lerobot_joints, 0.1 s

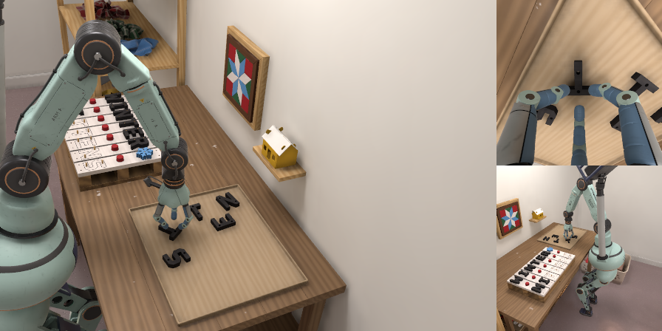R joints 14 18 129 7 24 -27, 334 -88 55, 0 1 -100, 99 12 0, 35, tips 0 -25 146, 22 12 146, -22 13 147. Torso joints 246. Base. Camera -56 -1130 1077, 42 70 -58, 89 -45 9
{"j1.pos": 14.0, "j2.pos": 17.7, "j3.pos": 129.4, "j4.pos": 6.5, "j5.pos": 24.3, "j6.pos": -26.8, "grip.pos": 24, "thumb_x.pos": 0.0, "thumb_y.pos": -25.2, "thumb_z.pos": 146.4, "index_x.pos": 22.0, "index_y.pos": 12.5, "index_z.pos": 146.3, "middle_x.pos": -21.9, "middle_y.pos": 13.0, "middle_z.pos": 146.6, "t1.pos": 246.2, "forward.pos": 0.0, "left.pos": 0.0, "turn_left.pos": 0.0}

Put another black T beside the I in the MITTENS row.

{"j1.pos": 14.3, "j2.pos": 18.6, "j3.pos": 129.2, "j4.pos": 6.1, "j5.pos": 23.2, "j6.pos": -26.6, "grip.pos": 24, "thumb_x.pos": 0.0, "thumb_y.pos": -25.4, "thumb_z.pos": 146.4, "index_x.pos": 22.3, "index_y.pos": 12.2, "index_z.pos": 146.2, "middle_x.pos": -21.9, "middle_y.pos": 12.9, "middle_z.pos": 146.5, "t1.pos": 246.2, "forward.pos": 0.0, "left.pos": 0.2, "turn_left.pos": 0.0}
